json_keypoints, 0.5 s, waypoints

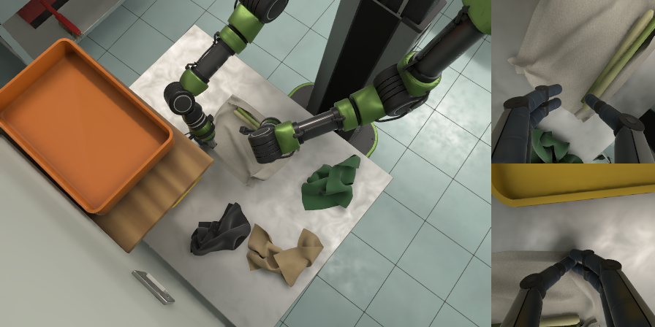R 472 -198 842, 0 -3 -100, 0 -100 3, 0, tips 0 -6 145, 12 3 146, -12 4 147. L 369 -23 891, -1 -1 -100, -89 -45 1, 34, tips 0 26 146, 12 -25 147, -12 -25 147. Base. Camera 729 210 2141, -21 -19 -96, -66 75 0
{"right": {"points": [471.6, -194.6, 961.5, 472.0, -188.1, 841.3, 472.0, -208.1, 841.8], "thumb": [0.0, -5.8, 145.1], "index": [11.5, 3.0, 146.2], "middle": [-11.5, 4.0, 146.6]}, "left": {"points": [369.6, -21.8, 1010.7, 345.0, -35.2, 890.9, 392.7, -10.9, 890.4], "thumb": [0.0, 25.9, 145.6], "index": [11.5, -24.7, 146.6], "middle": [-11.5, -24.7, 146.6]}, "base": [0.0, 0.0, 0.000]}

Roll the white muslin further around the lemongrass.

{"right": {"points": [471.7, -194.7, 961.3, 472.1, -188.3, 841.1, 472.1, -208.3, 841.6], "thumb": [0.0, 19.3, 129.7], "index": [11.5, -15.6, 135.9], "middle": [-11.5, -15.8, 136.0]}, "left": {"points": [400.8, -13.2, 1011.9, 386.5, -33.4, 891.4, 421.4, 8.0, 892.4], "thumb": [0.0, 26.7, 145.6], "index": [11.5, -24.8, 146.6], "middle": [-11.5, -24.9, 146.5]}, "base": [0.1, 0.0, 0.000]}
